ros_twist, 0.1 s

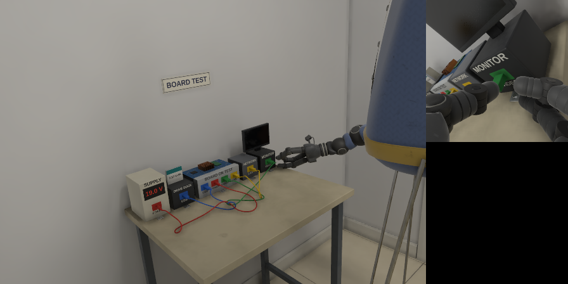R 684 -608 61, 88 43 -19, 16 -66 -74, 20, tips 0 -9 175, 15 27 160, -15 40 182. Base. Camera 53 648 585, 60 -74 -29, -79 -60 -10

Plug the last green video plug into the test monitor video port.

twist: {linear: {x: -0.041, y: 0.000, z: 0.088}, angular: {x: 0.00, y: 0.00, z: 0.00}}
gripper: {position: 0.018}
thumb: {thumb_x: 0.000, thumb_y: 0.000, thumb_z: 0.000}
index: {index_x: 0.000, index_y: 0.000, index_z: 0.000}
middle: {middle_x: 0.000, middle_y: -0.015, middle_z: -0.010}
cmd_vel: {linear: {x: 0.000, y: 0.000}, angular: {z: 0.00}}
